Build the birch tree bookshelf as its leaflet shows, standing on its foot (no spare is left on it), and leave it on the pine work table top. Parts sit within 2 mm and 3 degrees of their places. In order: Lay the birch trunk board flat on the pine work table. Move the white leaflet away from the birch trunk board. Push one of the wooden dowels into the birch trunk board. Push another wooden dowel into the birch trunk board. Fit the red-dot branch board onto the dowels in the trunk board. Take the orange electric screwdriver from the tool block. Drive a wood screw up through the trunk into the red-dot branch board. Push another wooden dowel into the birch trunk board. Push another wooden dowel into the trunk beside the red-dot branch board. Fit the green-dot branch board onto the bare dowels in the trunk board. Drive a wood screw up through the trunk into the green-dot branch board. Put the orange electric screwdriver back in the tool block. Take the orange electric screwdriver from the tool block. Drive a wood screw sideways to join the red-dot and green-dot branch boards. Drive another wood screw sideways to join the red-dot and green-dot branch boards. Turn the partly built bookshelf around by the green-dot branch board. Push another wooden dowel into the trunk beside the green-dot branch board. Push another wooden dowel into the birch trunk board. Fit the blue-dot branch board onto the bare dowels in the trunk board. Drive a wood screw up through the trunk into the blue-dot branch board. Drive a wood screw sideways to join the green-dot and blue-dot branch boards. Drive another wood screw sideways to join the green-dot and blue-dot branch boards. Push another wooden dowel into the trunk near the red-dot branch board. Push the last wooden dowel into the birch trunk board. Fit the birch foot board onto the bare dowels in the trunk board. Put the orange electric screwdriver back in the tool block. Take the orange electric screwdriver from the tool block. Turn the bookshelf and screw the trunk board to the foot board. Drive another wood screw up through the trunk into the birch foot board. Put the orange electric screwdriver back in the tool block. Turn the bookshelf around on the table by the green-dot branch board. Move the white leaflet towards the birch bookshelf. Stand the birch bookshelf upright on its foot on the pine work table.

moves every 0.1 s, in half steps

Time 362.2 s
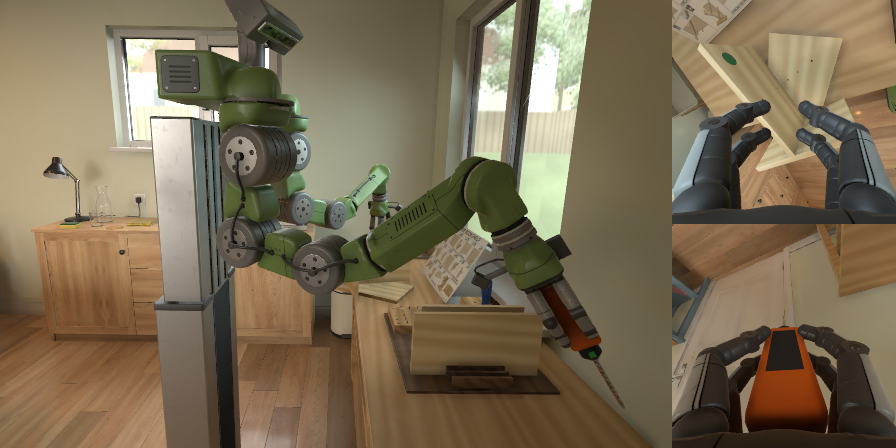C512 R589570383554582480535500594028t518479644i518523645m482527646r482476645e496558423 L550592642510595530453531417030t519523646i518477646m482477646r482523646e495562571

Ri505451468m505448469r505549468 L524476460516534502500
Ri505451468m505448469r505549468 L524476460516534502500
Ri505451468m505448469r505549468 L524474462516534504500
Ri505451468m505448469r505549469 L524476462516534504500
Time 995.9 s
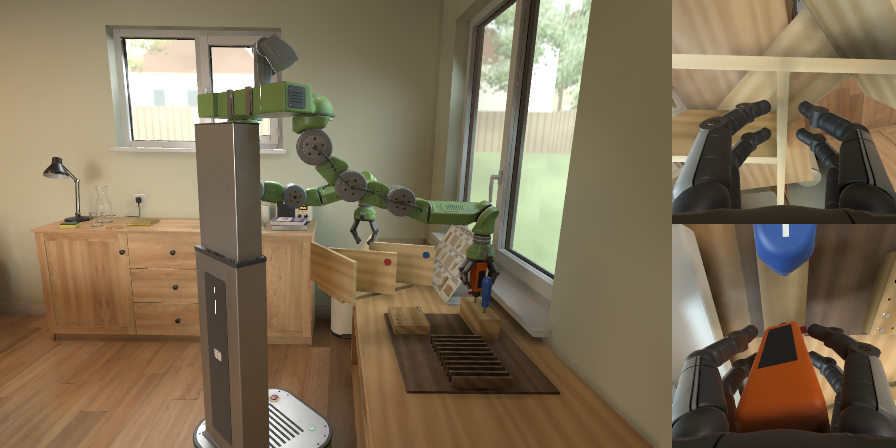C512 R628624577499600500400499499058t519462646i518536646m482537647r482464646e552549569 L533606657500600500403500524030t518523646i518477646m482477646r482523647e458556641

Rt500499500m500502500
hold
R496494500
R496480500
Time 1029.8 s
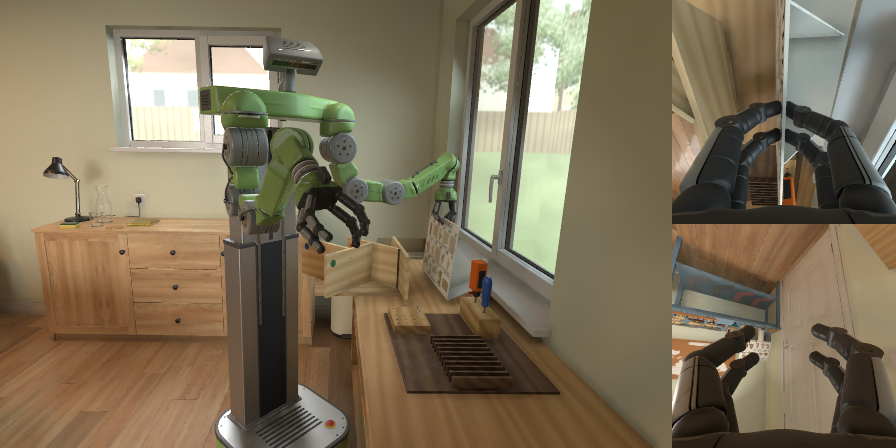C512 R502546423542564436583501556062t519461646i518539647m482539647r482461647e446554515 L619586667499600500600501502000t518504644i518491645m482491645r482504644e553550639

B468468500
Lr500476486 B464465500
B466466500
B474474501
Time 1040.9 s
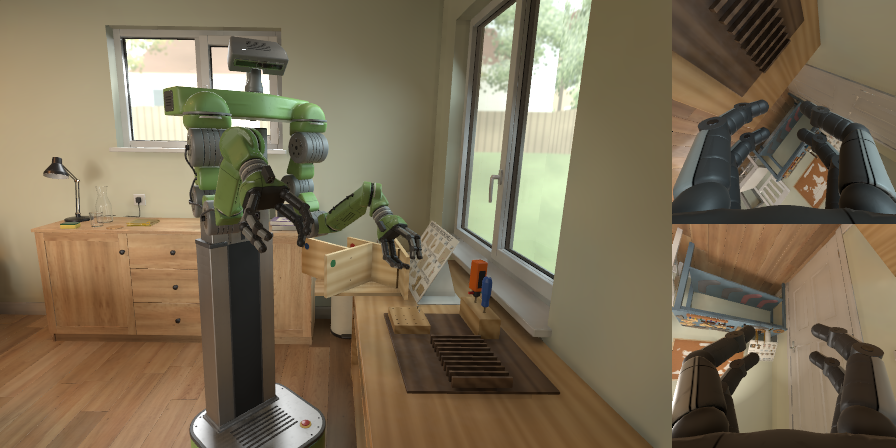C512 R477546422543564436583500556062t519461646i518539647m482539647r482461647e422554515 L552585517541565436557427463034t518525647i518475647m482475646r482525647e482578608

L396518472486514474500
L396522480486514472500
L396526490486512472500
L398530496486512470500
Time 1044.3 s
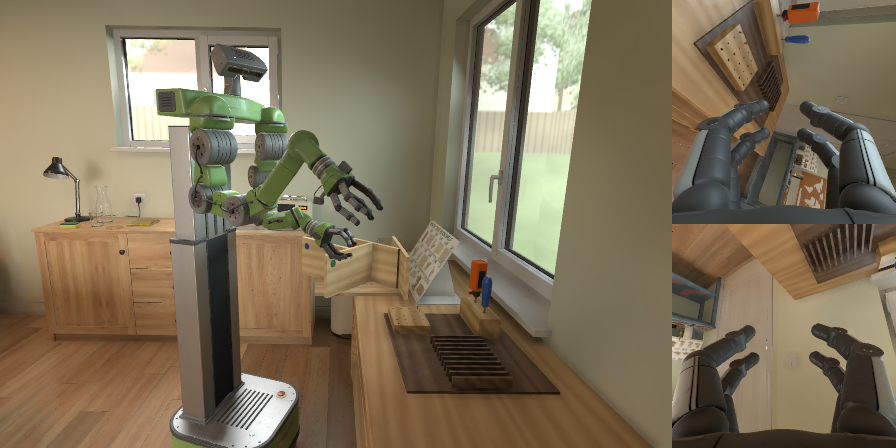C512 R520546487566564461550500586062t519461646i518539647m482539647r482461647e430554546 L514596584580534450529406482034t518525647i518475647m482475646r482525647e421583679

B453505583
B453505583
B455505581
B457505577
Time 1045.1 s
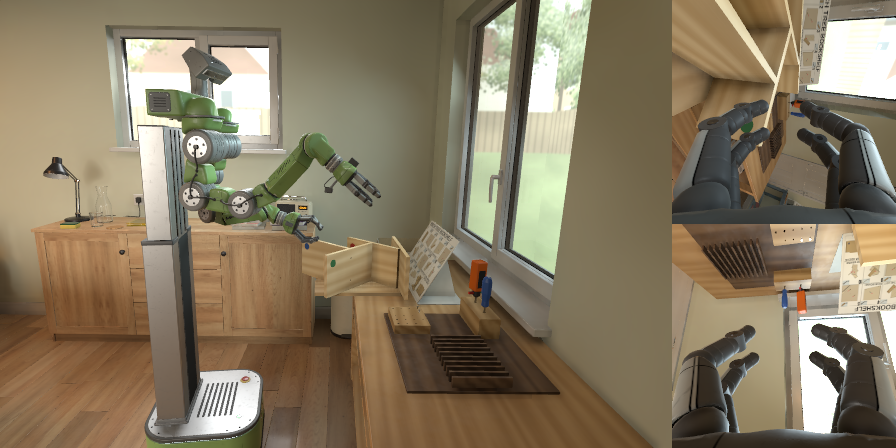C512 R531546565577564495506500600062t519461646i518539647m482539647r482461647e425554576 L481596649594534491534406497034t518525647i518475647m482475646r482525647e359583693

B475503545
B480503536
B486503526
B491502516
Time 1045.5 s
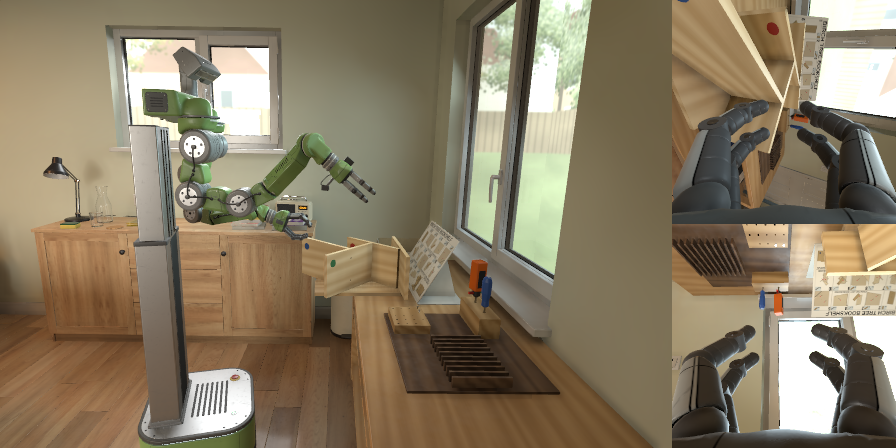C512 R528545581577564502497500600062t519461646i518539647m482539647r482461647e421554583 L470596660594534500534406500034t518525647i518475647m482475646r482525647e343583692

hold
hold
hold
hold
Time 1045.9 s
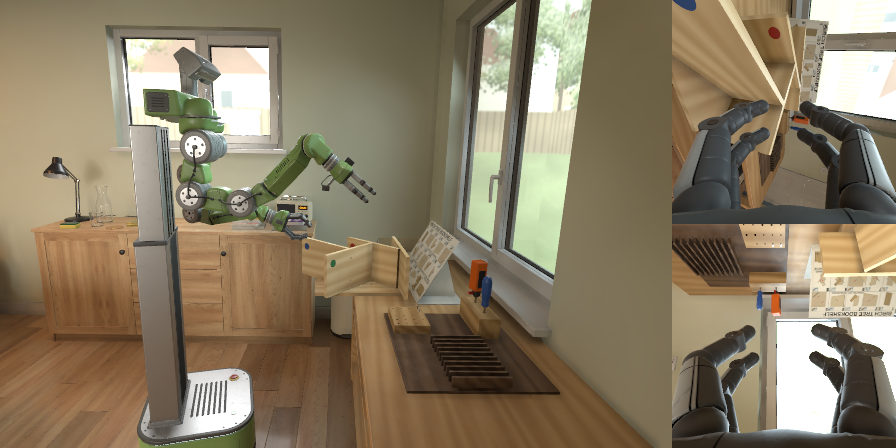C512 R529546582577564503496500600062t519461646i518539647m482539647r482461647e421554584 L470596661594534501534406500034t518525647i518475647m482475646r482525647e341583691

hold
hold
L514516504500496498500
L536538506500490498500
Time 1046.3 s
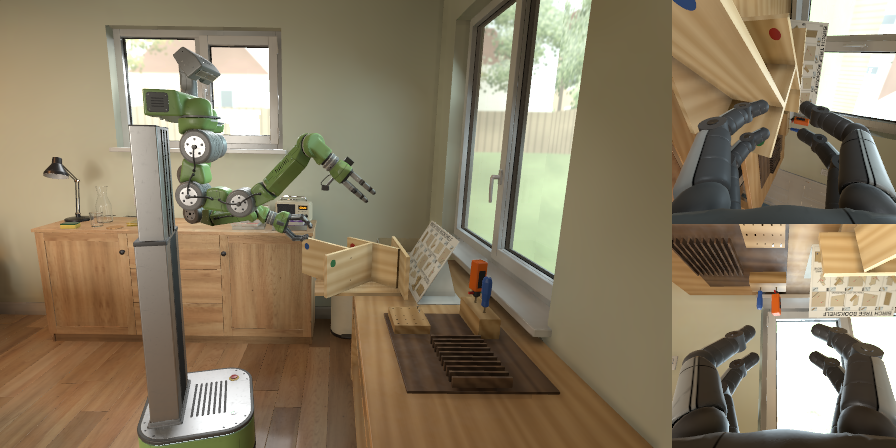C512 R528545582577564503496500600062t519461646i518539647m482539647r482461647e421554584 L473598662594534503534406501034t518525647i518475647m482475646r482525647e342584691

L544562506500486498500
L538578504502486496500
L520592500502490496500
L502598498502494496500
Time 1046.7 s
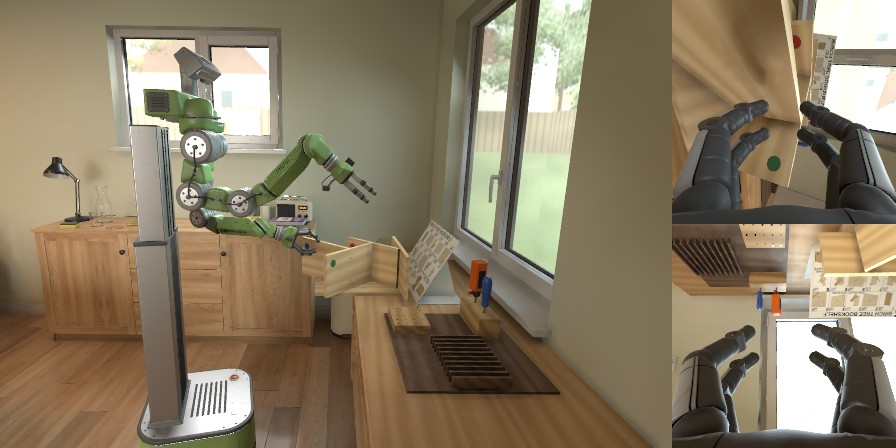C512 R529546582577564503496500600062t519461646i518539647m482539647r482461647e421554584 L480616662594531511531405503034t518525647i518475647m482475646r482525647e350588688

L486602502
L480604504500502498500
L476604504500506500500
L472600500498510502500
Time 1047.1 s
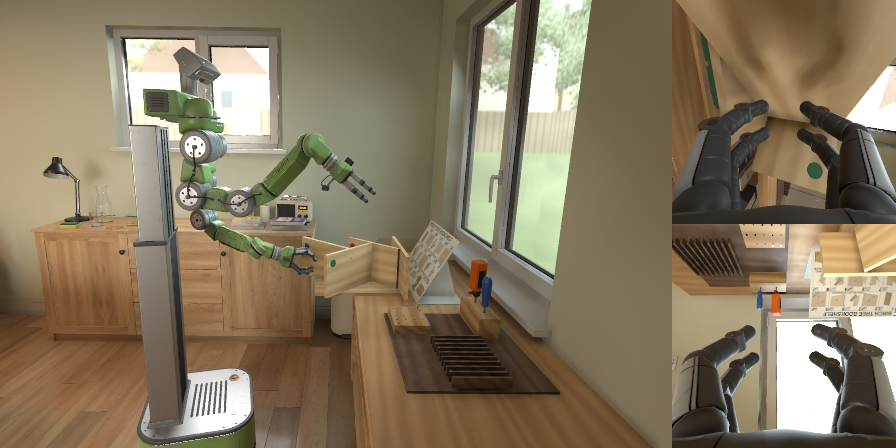C512 R528546582577564503496500600062t519461646i518539647m482539647r482461647e421554584 L476637663595530510530405502034t518525647i518475647m482475646r482525647e351590687

L470592496498512504500
L470582492498510506500
L476560492498508506500
L482538494
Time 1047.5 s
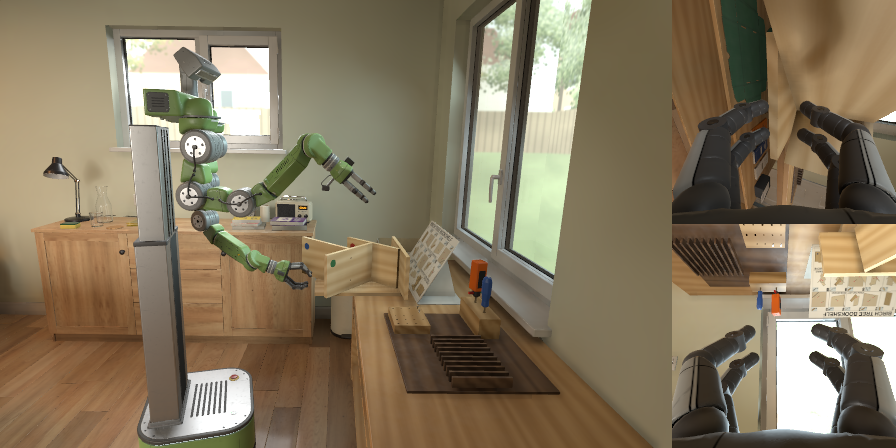C512 R528546582577564503496500600062t519461646i518539647m482539647r482461647e421554584 L471652661594533503533406501034t518525647i518475647m482475646r482525647e352591687

L490518498
hold
hold
hold
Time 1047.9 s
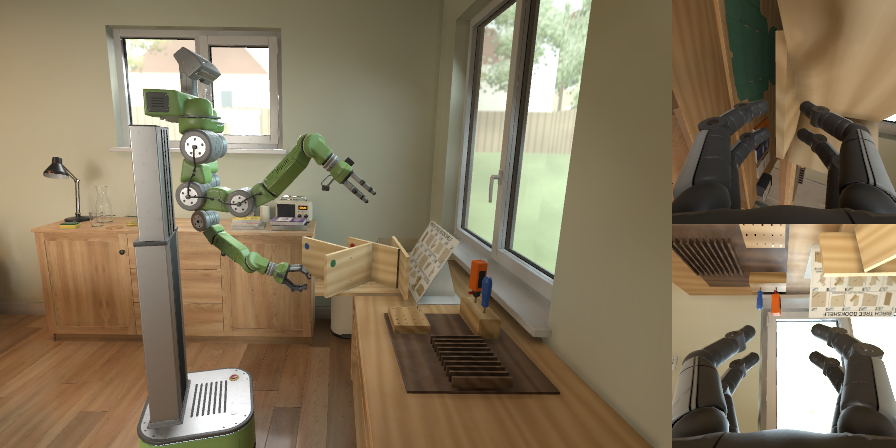C512 R528546582577564503496500600062t519461646i518539647m482539647r482461647e421554584 L470654661594534503534406501034t518525647i518475647m482475646r482525647e352592687

hold
L506502502
L516506502
L524508502
L528508500
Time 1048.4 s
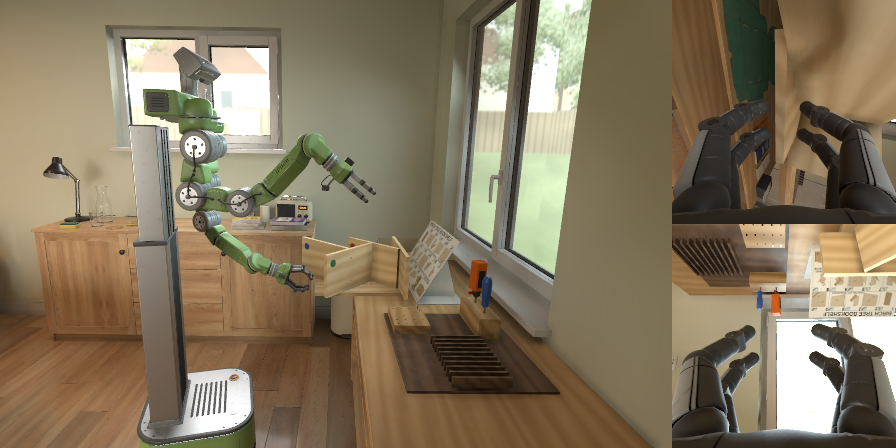C512 R528546582577564503496500600062t519461646i518539647m482539647r482461647e421554584 L473656661594534503534406501034t518525647i518475647m482475646r482525647e355592685

L528508500500502500500
L526508502
L524508502
L522506500
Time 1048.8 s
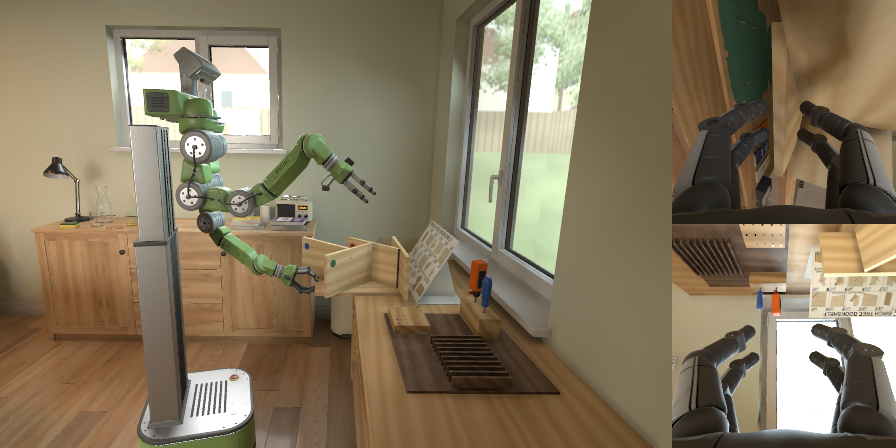C512 R528546582577564503496500600062t519461646i518539647m482539647r482461647e421554584 L478657661594534502534406501034t518525647i518475647m482475646r482525647e361593683

L518508502
L516506502
L512504500
L506502500
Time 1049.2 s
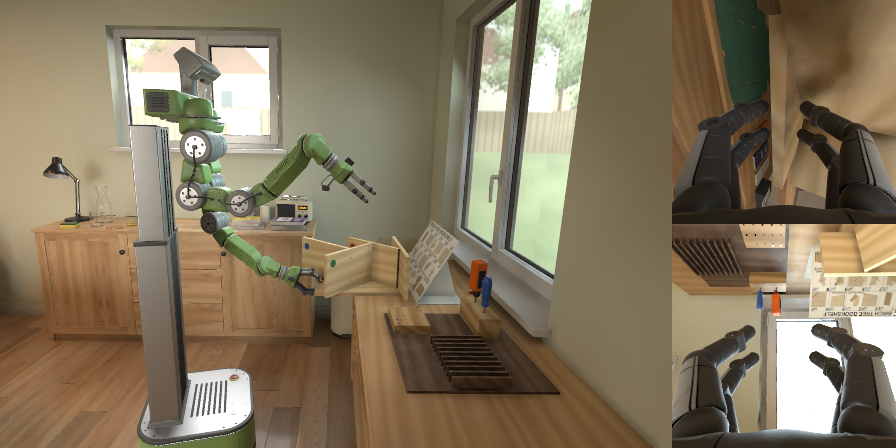C512 R528546582577564503496500600062t519461646i518539647m482539647r482461647e421554584 L483659661594534502534406501034t518525647i518475647m482475646r482525647e365593681

hold
L500498502
L500498500t500497500i500503500m500502500r500497500
Lt500494500i500505500m500505500r500495500
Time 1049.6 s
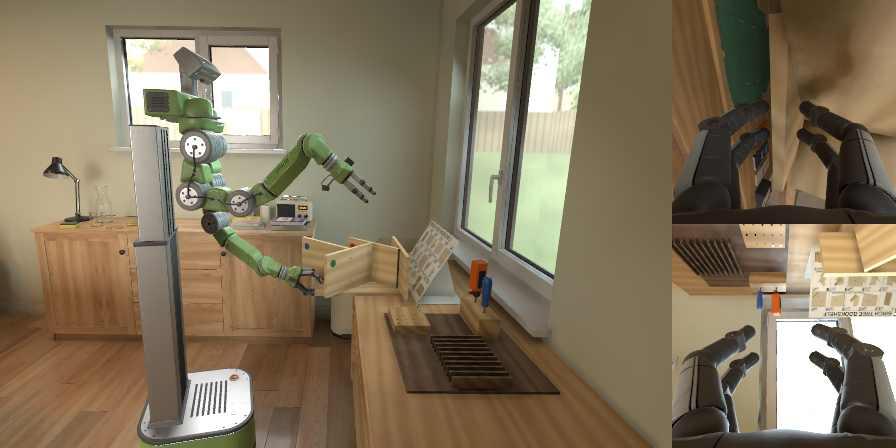C512 R528546582577564503496500600062t519461646i518539647m482539647r482461647e421554584 L483659661594534502534406501033t518524647i518475647m482475646r482524647e365593681

Li500505500
Lt500494500i500505500m500505500r500495500
Lt500494500i500505500m500505500r500495500
Lt500494500i500505500m500505500r500495500
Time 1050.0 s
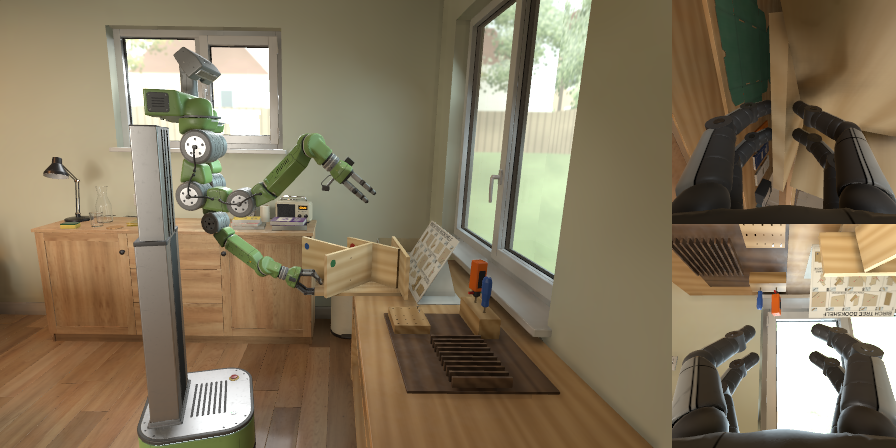C512 R528546582577564503496500600062t519461646i518539647m482539647r482461647e421554584 L484659661594534502534406501018t518516647i518482647m482482646r482518647e366593681

Lt500494500i500505500m500505500r500495500
Lt500500499i500505500m500505500r500495500
Lt500501499i500506500m500505500r500495500
Lt500490496i500511496m500510496r500490496
Lt500474488i500530483m500529484r500469483
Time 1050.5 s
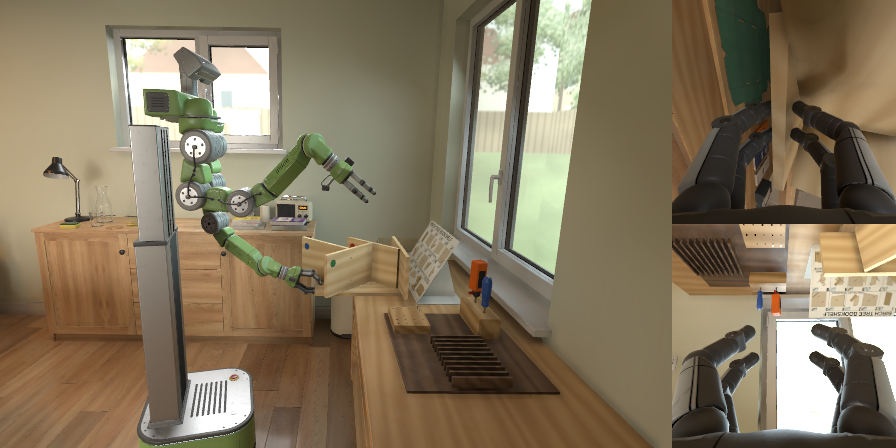C512 R528546582577564503496500600062t519461646i518539647m482539647r482461647e421555584 L483659661594534502534406501015t518516647i518486647m482486647r482515647e365593681

Lt500463478i500544467m500543468r500454466
Lt500462474i500548460m500547462r500452461
Lt500463475r500454463
Lt500464476m500548462
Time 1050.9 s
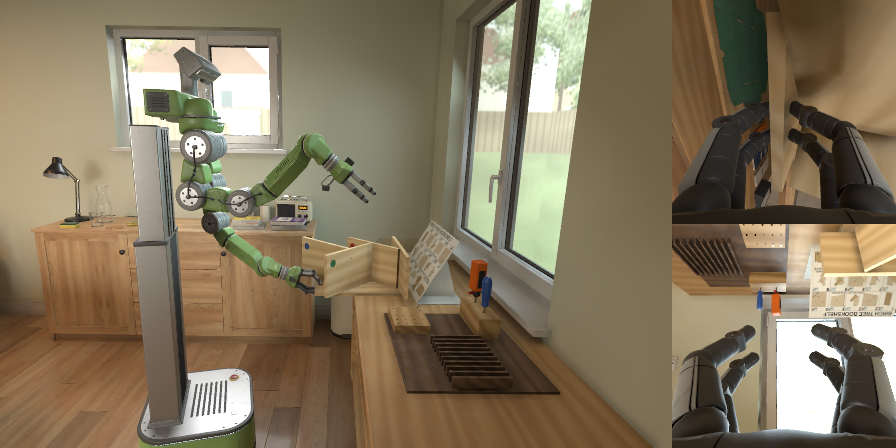C512 R528546582577564503496500600062t519461646i518539647m482539647r482461647e421555584 L484659661594533502533406501009t518511645i518487647m482486646r482512645e366593681

hold
hold
L496484502500500506500
L496464502500500508500
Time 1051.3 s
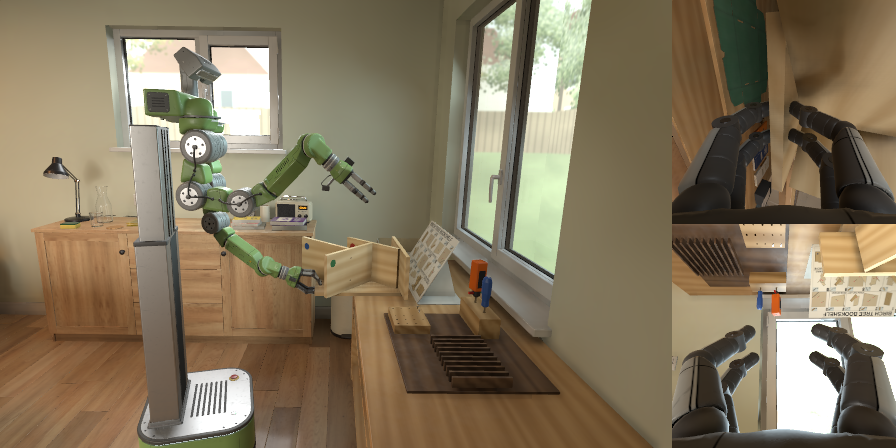C512 R528546582577564503496500600062t519461646i518539647m482539647r482461647e421555584 L484659661594535502535406501009t518511645i518486647m482486646r482511645e365593681

L498440502500500510500
L498424500498500510500t500467478r500456465
L490414498498500510500
L482418498500500512500i500550458m500549460
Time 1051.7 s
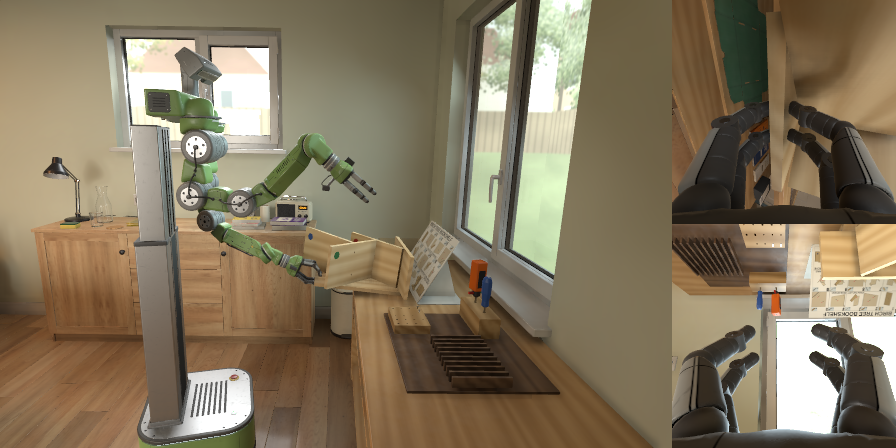C512 R529546582577564503496500600062t519461646i518539647m482539647r482461647e420555584 L484648662591541502541409501009t518510645i518486647m482486646r482510645e358590683

L478422498500500512500
L476424498500500510500
L472426500498500508500e474484510
L470426500498500508500e476488510
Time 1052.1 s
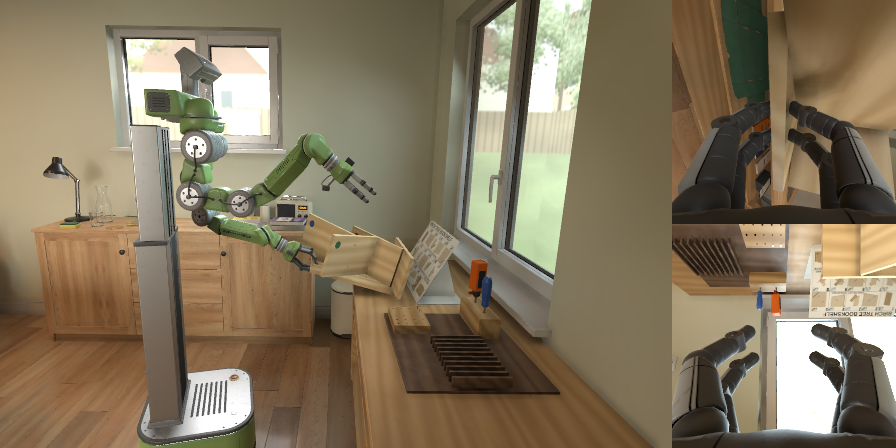C512 R529546582577564503496500600062t519461646i518539647m482539647r482461647e421555584 L479634661587549502549413501008t518510645i518486646m482486646r482511645e352585685

L466428500500500510500
L466428500500500510500
L464430502500500510500i500548460m500547462
L466428502500500510500
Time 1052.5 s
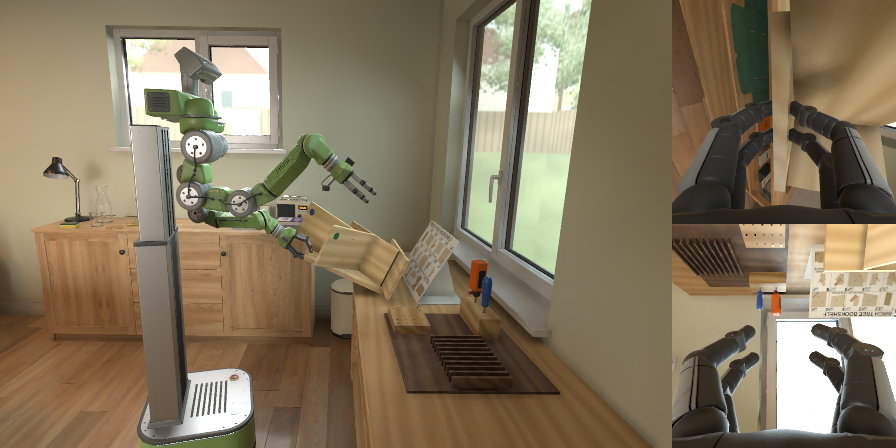C512 R528546582577564503496500600062t519461646i518539647m482539647r482461647e420554584 L472619662582557501557418501008t518511646i518487646m482487645r482511646e348582687

L468430502500498510500
L474428502500498510500
L480426502500500512500t500465476i500547462m500546464r500455463
R496498500 L488426502500500514500
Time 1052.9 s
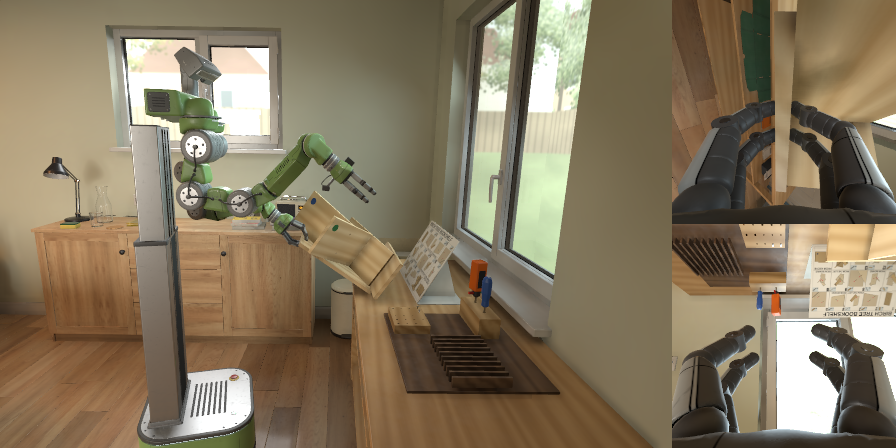C512 R528546582577564503496500600062t519461646i518539647m482539647r482461647e420554584 L467606662576565501565424501008t518512646i518488645m482488644r482512646e347578687

L500428502500498514500
L514430502500498512500
L528434502500500512500
L536440502500500512500t500464475i500545464m500544466r500454461
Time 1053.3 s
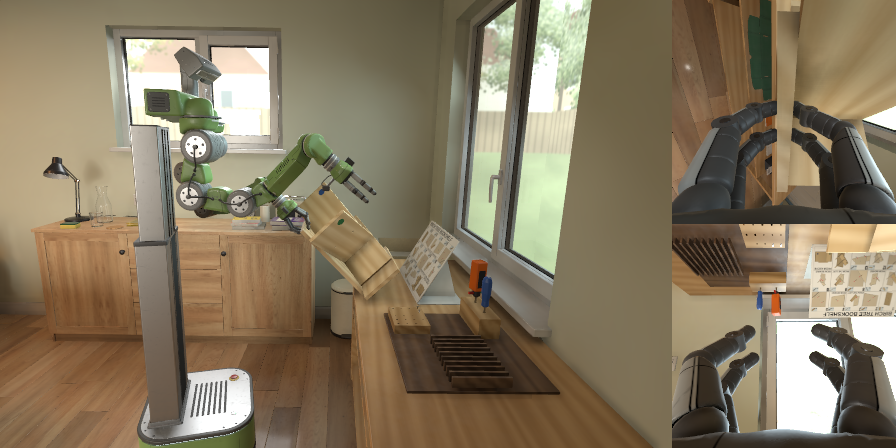C512 R528546582577564503496500600062t519461646i518539647m482539647r482461647e420554584 L469594662570572501572430501008t518512647i518489644m482488644r482512646e358575683

L542442500500498510500
L546444500500498510500t500463474i500545465r500453461
L548448500500500510500
L550450502500500510500
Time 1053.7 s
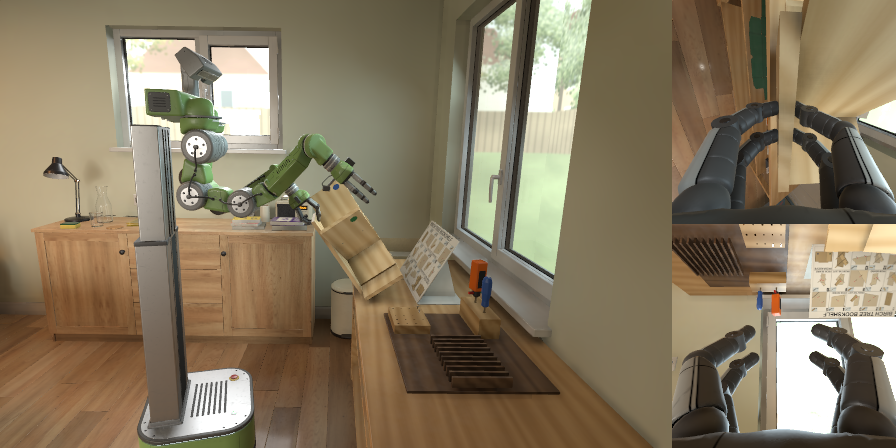C512 R529546582577564503496500600062t519461646i518539647m482539647r482461647e420555584 L481584662561579501579439501008t518513647i518489644m482489643r482513647e376570678

L552454502500498508500
L554456502500498508500
L556460502500498508500
L556462502498498508500
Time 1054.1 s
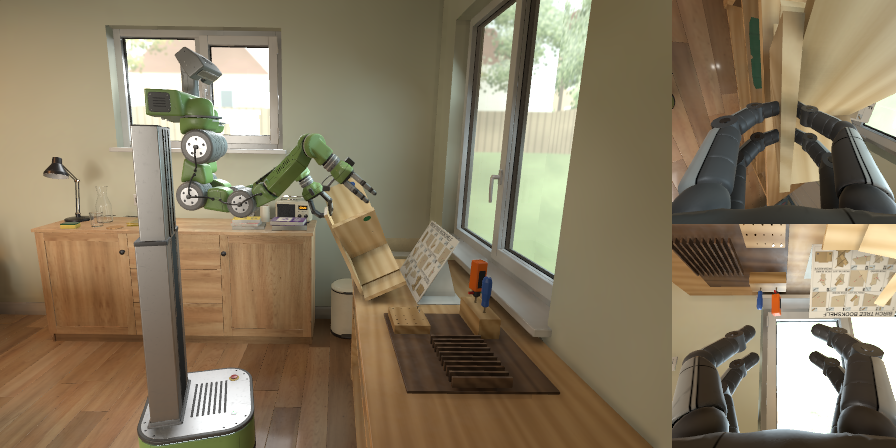C512 R529546582577564503496500600062t519461646i518539647m482539647r482461647e420555584 L494577663554584501584446501007t518513647i518490643m482490643r482513647e393561675

L558464502498498508500
L558466502500500508500i500543468m500542469r500452460
L560468502500498508500
L560472502500498508500
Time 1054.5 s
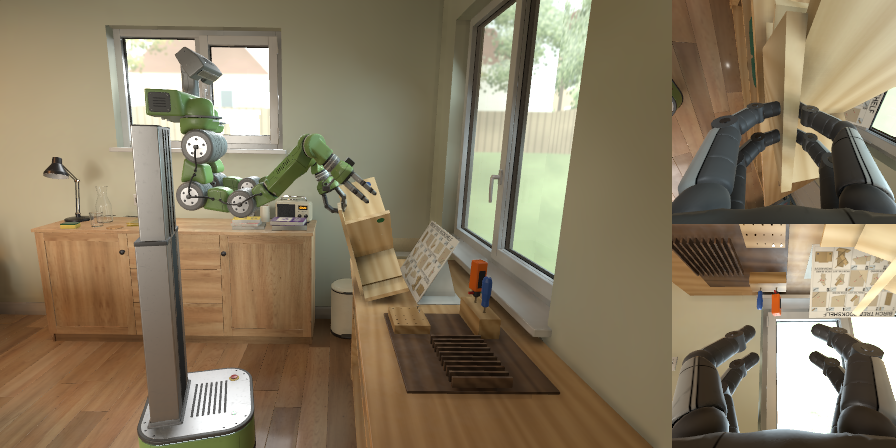C512 R529546582577564503496500600062t519461646i518539647m482539647r482461647e420555584 L508573663545589501589455501008t518514647i518491643m482490642r482514648e410551674

L558476502500498506500
L552478502500498504500
L542480502500498502500
L536482504500498500500
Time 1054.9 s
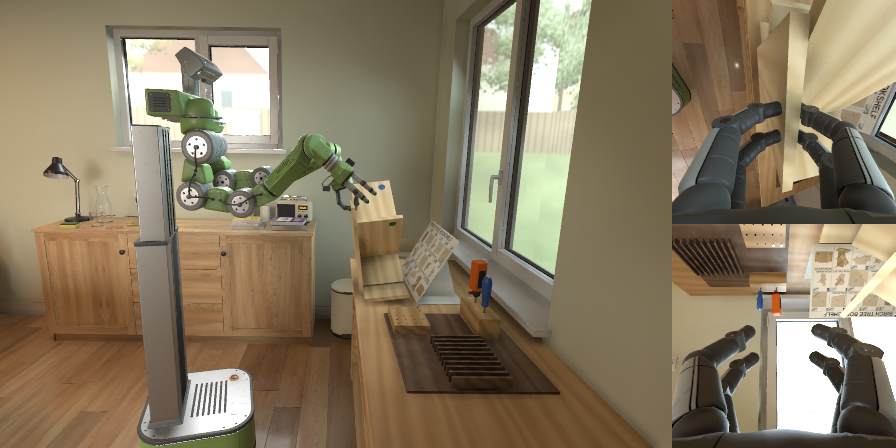C512 R529546582577564503496500600062t519461646i518539647m482539647r482461647e420555584 L520571663538593501593462501008t518515648i518491643m482491642r482515648e424540673

L532484504500498498500
L530484504500498498500
L526486502500498498500t501459472i500542468r500450458
L524486502500498496500
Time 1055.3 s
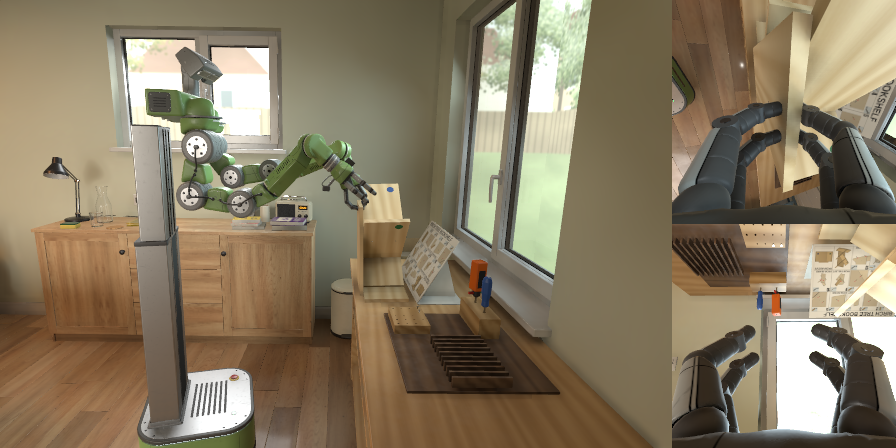C512 R529546582577564503496500600062t519461646i518539647m482539647r482461647e420555584 L527570663533594500594467501008t518515648i518492643m482491642r482515648e432532673

L516486504500498496500
L508486504
hold
L502486504
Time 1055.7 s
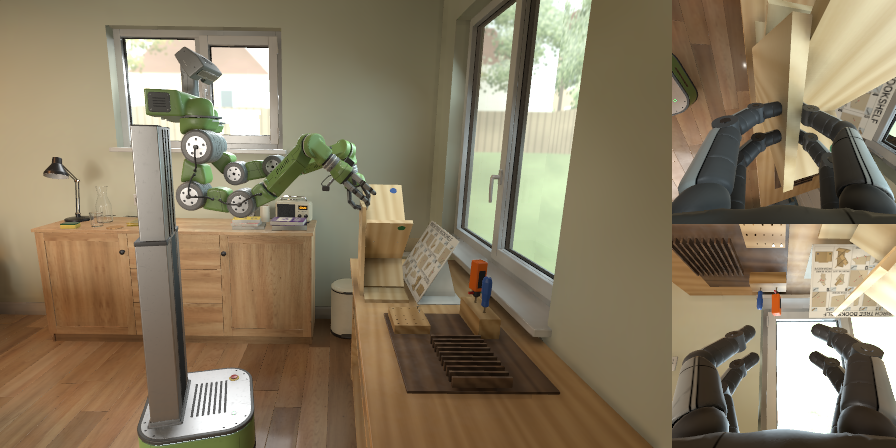C512 R528546582577564503496500600062t519461646i518539647m482539647r482461647e420555584 L530570663531595500595469501008t518515648i518491643m482491642r482515648e435528673

hold
hold
hold
L498488502500498494500
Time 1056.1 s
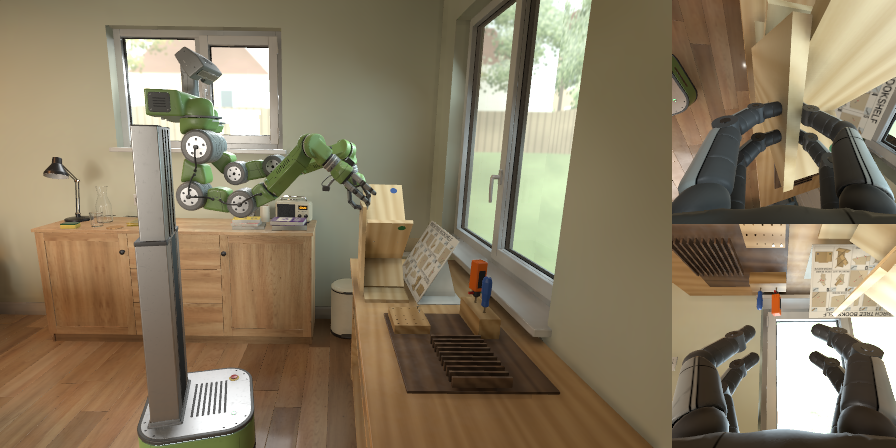C512 R529546582577564503496500600062t519461646i518539647m482539647r482461647e420555584 L530570663531595500595469501008t518515648i518491643m482491642r482515648e435528673

L496488502500498496500
L494488502500498496500
L496496500500500496500t500468481i500534478m500533479r500458471
Lt500488495i500513495m500513495r500484493
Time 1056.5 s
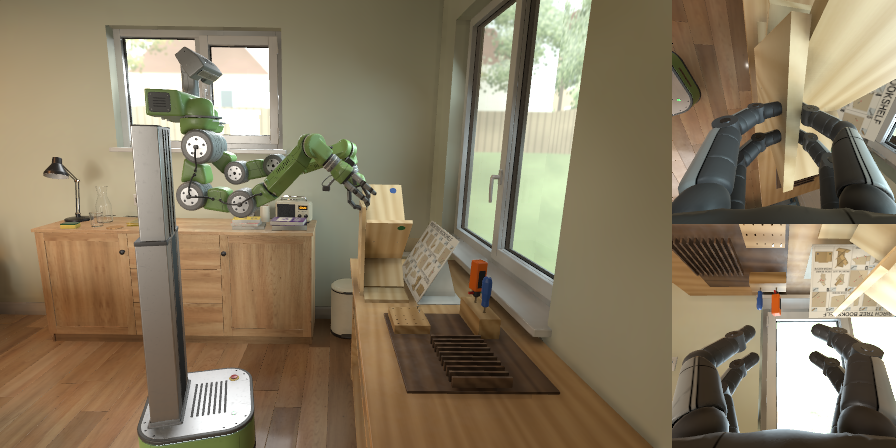C512 R529546582577564503496500600062t519461646i518539647m482539647r482461647e420555584 L530570663529596500596471500008t519515648i518491643m482491642r482515648e436527673

Lt500501500i500500501m500500501r500501500
Lt500501500i500499500m500499500r500501500
Lt500501499i500498500m500498500r500501499
Lt500502499i500499499m500498499r500501499
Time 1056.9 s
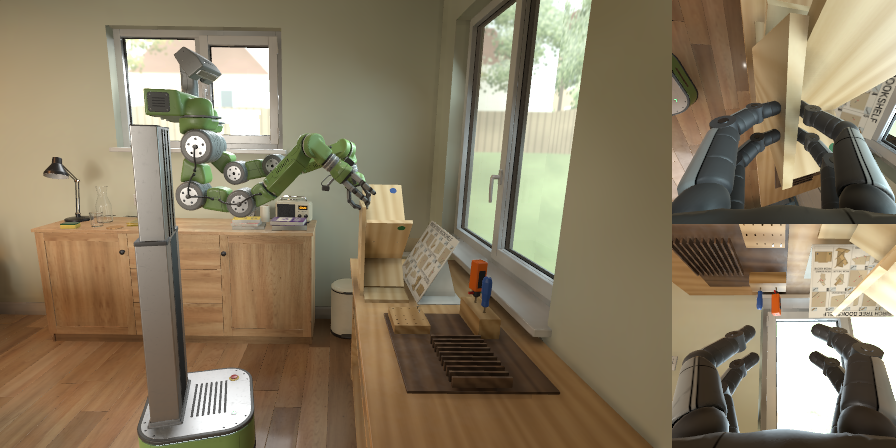C512 R528546582577564503496500600062t519461646i518539647m482539647r482461647e420555584 L530569663531595500595469500013t518518648i518489644m482489643r482518649e435528673

Lt500506499i500494500m500494500r500506499
Lt500510499i500484502m500483503r500511499
Lt500508499i500482503m500483503r500509499
L496500502t500504499i500489502m500489503r500505499
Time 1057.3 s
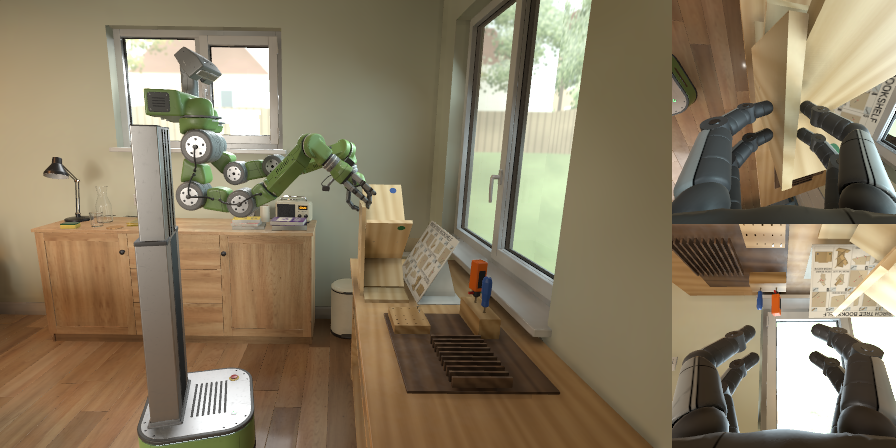C512 R528546582577564503496500600062t519461646i518539647m482539647r482461647e420555584 L530570663531595500595469500034t518526647i518477645m482476645r482526647e435528672

Li500497501m500497501r500501499
Lt500499500m500502501
L496498502
L496490502m500501500
L496482502
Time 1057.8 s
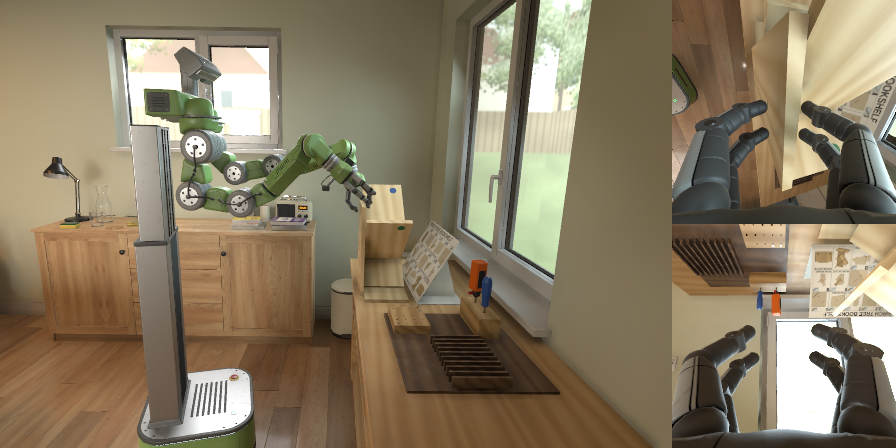C512 R528546582577564503496500600062t519461646i518539647m482539647r482461647e420555584 L530570663531595500595469500037t518526647i518473646m482474647r482526647e435528672

L496472502
L496464502
L496454502
L496448502
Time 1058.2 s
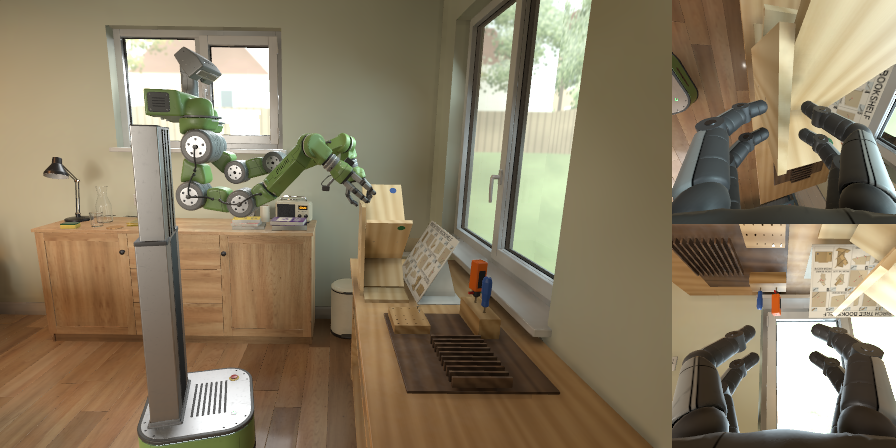C512 R528546582577564503496500600062t519461646i518539647m482539647r482461647e420555584 L530564663531595500595469500037t518526647i518474646m482474646r482527647e436524672

L496442502
L496442502
L496454502
L496470500
